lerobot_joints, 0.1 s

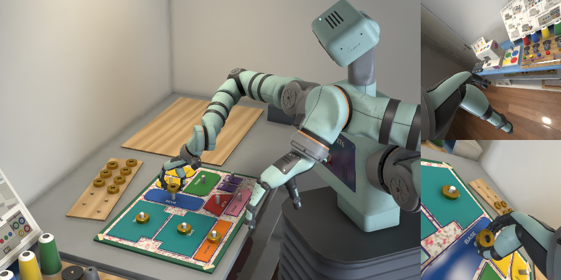R joints 26 84 -40 129 59 -91 123, 417 -379 57, 0 0 -100, 82 -57 0, 34, tips 13 15 104, 21 62 105, 6 61 105. L joints 4 125 36 122 128 -88 86, 410 291 394, 0 0 -100, -98 -18 0, 81, tips 13 10 103, 18 -89 104, 3 -90 105. Torso joints 222. Base. Camera 744 933 885, -29 -85 -44, -95 32 0
{"right_j1.pos": 25.5, "right_j2.pos": 84.1, "right_j3.pos": -39.7, "right_j4.pos": 128.8, "right_j5.pos": 58.8, "right_j6.pos": -90.8, "right_j7.pos": 123.1, "right_grip.pos": 42, "right_thumb_x.pos": 12.9, "right_thumb_y.pos": 14.9, "right_thumb_z.pos": 104.2, "right_index_x.pos": 20.5, "right_index_y.pos": 61.6, "right_index_z.pos": 105.2, "right_middle_x.pos": 5.8, "right_middle_y.pos": 61.4, "right_middle_z.pos": 104.7, "left_j1.pos": 3.6, "left_j2.pos": 124.6, "left_j3.pos": 35.8, "left_j4.pos": 121.5, "left_j5.pos": 127.9, "left_j6.pos": -87.5, "left_j7.pos": 86.3, "left_grip.pos": 100, "left_thumb_x.pos": 12.7, "left_thumb_y.pos": 10.4, "left_thumb_z.pos": 103.3, "left_index_x.pos": 17.8, "left_index_y.pos": -89.1, "left_index_z.pos": 104.3, "left_middle_x.pos": 3.4, "left_middle_y.pos": -89.5, "left_middle_z.pos": 105.2, "t1.pos": 222.1, "forward.pos": 0.0, "left.pos": 0.0, "turn_left.pos": 0.0}

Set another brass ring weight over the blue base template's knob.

{"right_j1.pos": 24.3, "right_j2.pos": 82.5, "right_j3.pos": -40.6, "right_j4.pos": 127.5, "right_j5.pos": 55.9, "right_j6.pos": -89.7, "right_j7.pos": 122.8, "right_grip.pos": 24, "right_thumb_x.pos": 13.4, "right_thumb_y.pos": 24.6, "right_thumb_z.pos": 102.6, "right_index_x.pos": 19.1, "right_index_y.pos": 56.2, "right_index_z.pos": 104.1, "right_middle_x.pos": 5.6, "right_middle_y.pos": 56.0, "right_middle_z.pos": 103.2, "left_j1.pos": 3.6, "left_j2.pos": 124.6, "left_j3.pos": 35.8, "left_j4.pos": 121.5, "left_j5.pos": 127.8, "left_j6.pos": -87.5, "left_j7.pos": 86.2, "left_grip.pos": 100, "left_thumb_x.pos": 12.7, "left_thumb_y.pos": 10.4, "left_thumb_z.pos": 103.3, "left_index_x.pos": 17.8, "left_index_y.pos": -89.1, "left_index_z.pos": 104.3, "left_middle_x.pos": 3.4, "left_middle_y.pos": -89.5, "left_middle_z.pos": 105.2, "t1.pos": 222.1, "forward.pos": 0.0, "left.pos": -0.1, "turn_left.pos": 0.0}
